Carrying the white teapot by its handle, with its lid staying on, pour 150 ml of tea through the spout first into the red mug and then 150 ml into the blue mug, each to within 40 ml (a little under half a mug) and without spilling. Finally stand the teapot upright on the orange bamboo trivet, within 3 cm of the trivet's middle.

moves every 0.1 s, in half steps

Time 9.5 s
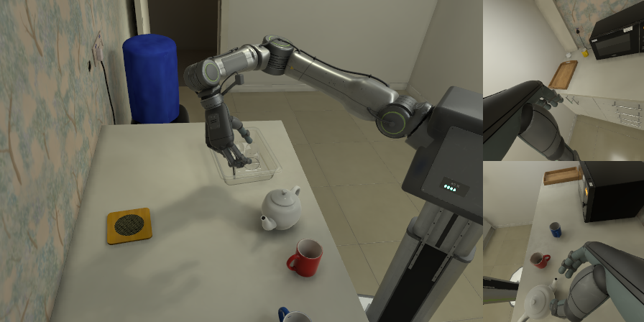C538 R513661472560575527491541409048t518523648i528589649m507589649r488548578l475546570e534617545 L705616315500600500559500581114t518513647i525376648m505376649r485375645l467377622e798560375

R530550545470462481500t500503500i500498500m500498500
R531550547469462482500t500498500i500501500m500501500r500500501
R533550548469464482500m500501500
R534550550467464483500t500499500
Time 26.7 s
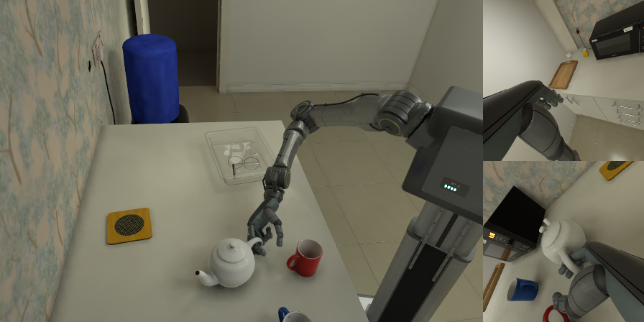C538 R537728440536523410413542476033t519536646i527587648m507588647r488548575l475547568e576689571 L705616315500600500559500581114t518513647i525376648m505376649r485375645l467377622e798560375

R503502496496496505500r500500497l501501497
Rm500491498r500500497
R504500498495498503500t500499501i500498500m500499500r500500497l500500497
R504500498497498504500t500498501i500499500m500500501r500501497l500500497
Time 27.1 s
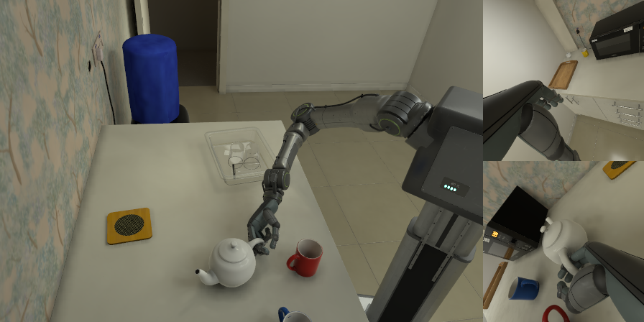C538 R537729439538522410413540473009t520551641i527578647m507578645r488548572l475548564e577691570 L705616315500600500559500581114t518513647i525376648m505376649r485375645l467377622e798560375

R503500496496498505500t500495503i500501501m500502501r500501497
R503502496497496504500t500502499i500498500m500499500r500501497l500501497
R502502495496496505500t500502499r500501497
Rt500504498i500497499m500498499r499501497l500501498
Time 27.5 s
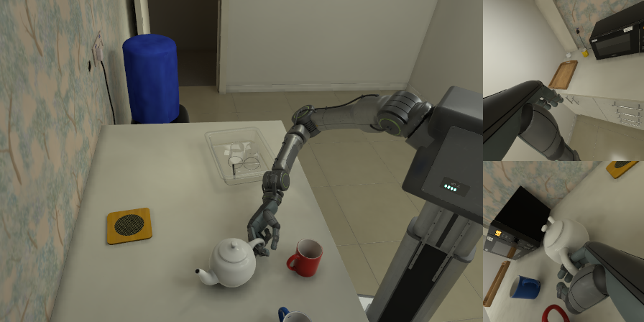C538 R537729438539521410412538471008t520551641i527577647m507578646r489549568l474549561e578693569 L705616315500600500559500581114t518513647i525376648m505376649r485375645l467377622e798560375

R503502496496496505500t501504498i500497499m500497499l500501499
R503502496t501515495i499486497m500486497r499502499
R503502496496496502500r500502499
R503500496496498502500i499489498m500489498
